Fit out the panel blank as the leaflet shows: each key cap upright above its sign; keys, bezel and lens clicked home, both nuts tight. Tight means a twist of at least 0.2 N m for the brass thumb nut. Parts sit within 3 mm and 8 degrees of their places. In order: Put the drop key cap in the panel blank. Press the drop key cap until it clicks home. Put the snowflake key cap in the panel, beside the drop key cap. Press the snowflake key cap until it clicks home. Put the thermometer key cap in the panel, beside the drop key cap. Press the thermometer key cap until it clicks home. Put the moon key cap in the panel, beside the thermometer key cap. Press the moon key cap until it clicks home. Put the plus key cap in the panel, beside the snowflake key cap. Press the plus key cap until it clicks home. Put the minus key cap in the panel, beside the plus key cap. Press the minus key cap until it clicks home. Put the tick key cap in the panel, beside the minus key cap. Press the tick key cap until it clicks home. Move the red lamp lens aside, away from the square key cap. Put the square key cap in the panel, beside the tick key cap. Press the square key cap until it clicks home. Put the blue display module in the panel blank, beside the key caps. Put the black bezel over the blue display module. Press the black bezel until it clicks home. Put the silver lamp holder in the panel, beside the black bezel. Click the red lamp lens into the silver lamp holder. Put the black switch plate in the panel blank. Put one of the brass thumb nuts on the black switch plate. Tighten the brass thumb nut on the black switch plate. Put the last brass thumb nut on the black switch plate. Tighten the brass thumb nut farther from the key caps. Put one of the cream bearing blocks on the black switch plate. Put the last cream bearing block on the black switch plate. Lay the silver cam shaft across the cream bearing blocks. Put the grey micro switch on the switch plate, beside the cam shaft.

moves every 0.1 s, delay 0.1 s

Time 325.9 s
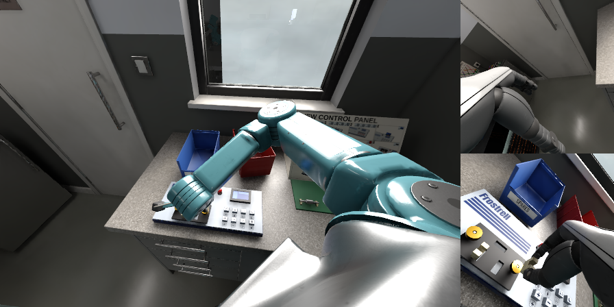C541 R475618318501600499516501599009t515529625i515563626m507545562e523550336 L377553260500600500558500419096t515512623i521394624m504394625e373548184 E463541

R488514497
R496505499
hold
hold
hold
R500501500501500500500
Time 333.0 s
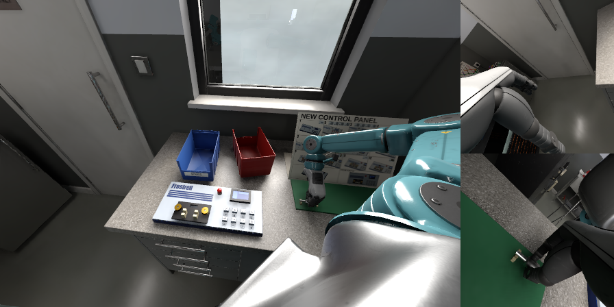C541 R577634331500600500485500401006t515530625i515560627m507544574e607544309 L377553260500600500558500419096t515512623i521394624m504394625e373548184 E463541

R500494500t502514495i503485494
R499486500m500500497
R493477499t501514496i502487495m500500497
R485471498m500500497
R469471495m500500497
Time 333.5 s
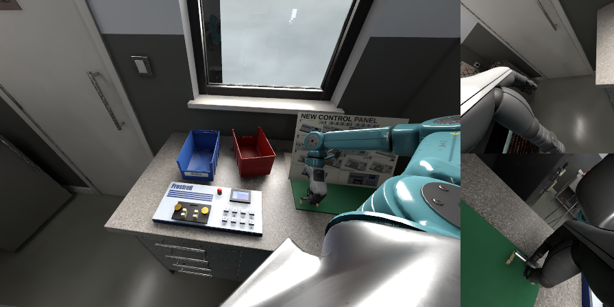C541 R576629331500600500484500401005t515531624i516558625m507544570e608544306 L377553260500600500558500419096t515512623i521394624m504394625e373548184 E463541

R454475493
R443484492t502514496i502487496m500500497
R439493492
R437498491
R437499491m500500497
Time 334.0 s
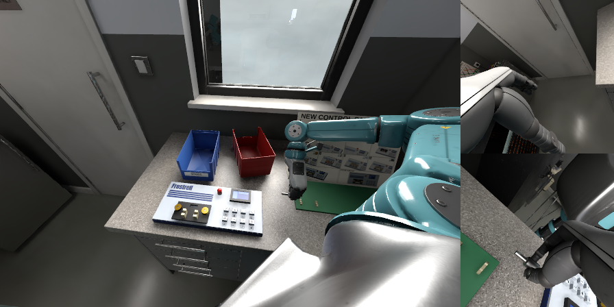C541 R548618328500600500484500401005t515531624i516559626m507544566e599543318 L377553260500600500558500419096t515512623i521394624m504394625e373548184 E463541

R437500491e458496534
R436500491e453497532
R436500491500500500500m500501498e449499529
R436501490e445503525
R436500491500500501500e445502520
